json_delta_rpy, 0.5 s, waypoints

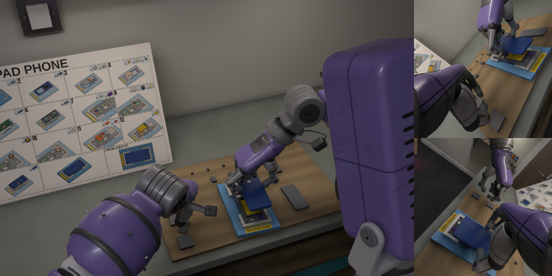R 485 18 51, 0 -1 -100, 13 99 -1, 28, tips 17 18 107, 16 78 108, 7 45 63, -10 43 56. L 466 183 44, 0 0 -100, -83 55 0, 6, tips 17 -32 107, 18 -62 108, 6 -44 74, -10 -40 66. Base. Camera -103 397 761, 71 -32 -63, -41 -91 0

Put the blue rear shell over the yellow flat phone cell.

{"right": {"position": {"x": -8.4, "y": 14.3, "z": -11.8}, "rotation": {"roll": 0.5, "pitch": 0.0, "yaw": -1.0}, "grip": 0.13, "thumb": {"thumb_x": -0.5, "thumb_y": 5.4, "thumb_z": -2.1}, "index": {"index_x": 1.1, "index_y": -8.3, "index_z": -2.3}, "middle": {"middle_x": 0.0, "middle_y": 0.1, "middle_z": 0.0}, "ring": {"ring_x": 0.0, "ring_y": 0.0, "ring_z": -0.1}}, "left": {"position": {"x": 0.1, "y": -0.2, "z": -0.1}, "thumb": {"thumb_x": -0.1, "thumb_y": 0.3, "thumb_z": 0.0}, "index": {"index_x": -0.5, "index_y": -0.4, "index_z": 0.6}, "middle": {"middle_x": 0.0, "middle_y": -0.2, "middle_z": 0.1}}, "base": {"forward": -0.1, "left": -0.1, "turn_left": 0.0}}
